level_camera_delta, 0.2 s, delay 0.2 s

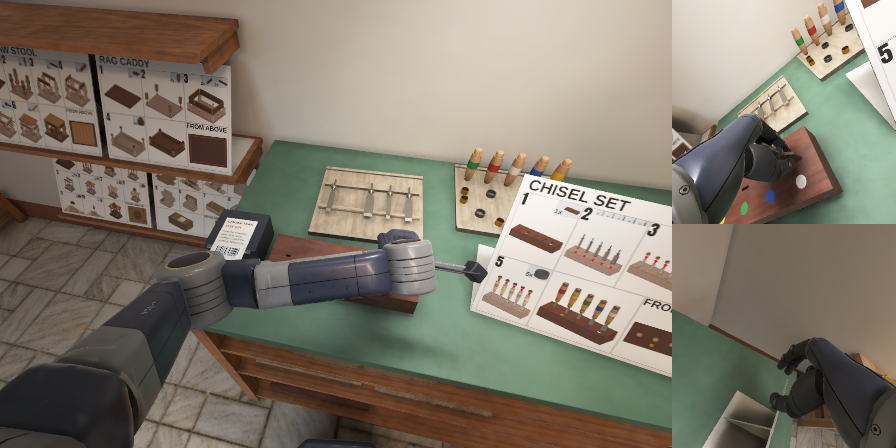R 709 332 342, 3 100 -1, 94 -3 -34, 36, tips 15 21 124, 24 72 125, 6 72 125, -10 40 66, -21 39 59. L 133 565 361, 1 100 7, -16 7 -98, 0, tips 16 -37 125, 18 -55 126, 6 -45 62, -10 -43 56, -22 -42 51. Base. Camera 649, 0 76 65, 100 0 0

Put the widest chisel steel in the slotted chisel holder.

R500500500500500500499t500500500i500499500m500500500r500500499l499500500 L500501500500500500515t499512500i498486500m500501505r500502504l500502503 B500500500
